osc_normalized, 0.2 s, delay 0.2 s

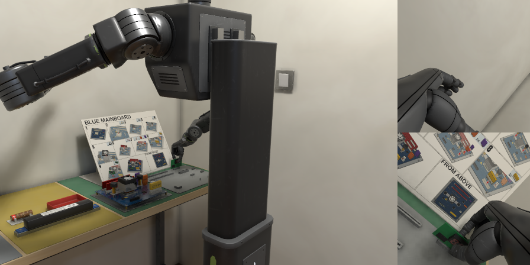R 527 -395 853, 9 0 -100, 100 -1 9, 5, tips 13 27 104, 13 53 105, 5 36 63, -8 34 55, -18 33 50. L 583 72 1306, -12 -98 17, -96 7 -27, 81, tips 13 10 103, 18 -89 104, 3 -89 105, -11 -90 102, -24 -88 86. Base. Camera -622 763 1330, 64 -74 -21, -75 -66 2

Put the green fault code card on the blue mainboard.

[0.000, 0.000, 0.000, 0.000, 0.000, 0.000, 1.00, 0.001, 0.013, 0.000, 0.000, -0.014, 0.000, 0.000, 0.000, 0.000, 0.000, 0.000, 0.000, 0.000, 0.000, 0.000, 0.000, 0.000, 0.000, 0.000, 0.000, 0.000, -1.00, 0.000, 0.000, 0.000, 0.000, 0.000, 0.000, 0.000, 0.000, 0.000, 0.000, 0.000, 0.000, 0.000, 0.000, 0.000, 0.000, 0.000, 0.000]
